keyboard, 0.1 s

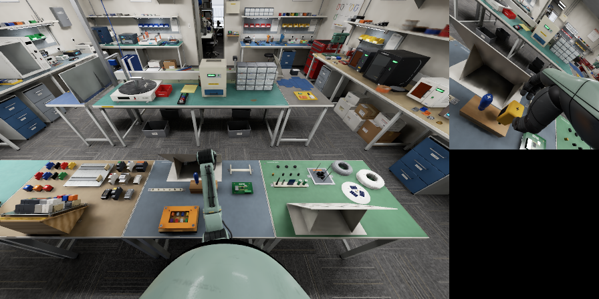R -104 725 570, 0 100 0, 0 0 100, 58, tips 20 18 149, 31 94 150, 8 94 150, -13 48 79. Base. Head 0 45. Camera 983, 0 71 71, 100 0 0

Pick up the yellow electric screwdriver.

> a1 f9 x1
